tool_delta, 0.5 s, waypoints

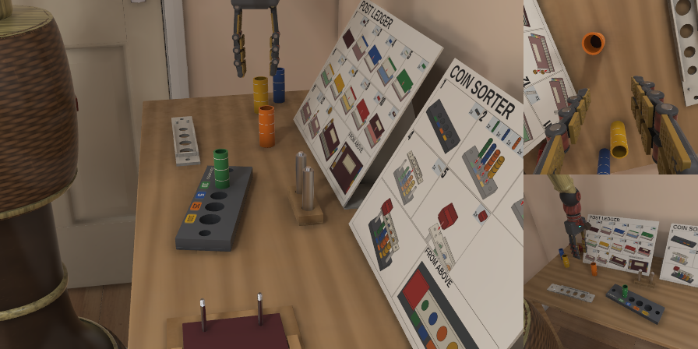R -19 391 1349, 0 100 -1, -99 0 11, 50. Base. Camera 1302, -1 43 90, 100 3 0

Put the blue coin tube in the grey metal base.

R304480519500499500500 B500500500
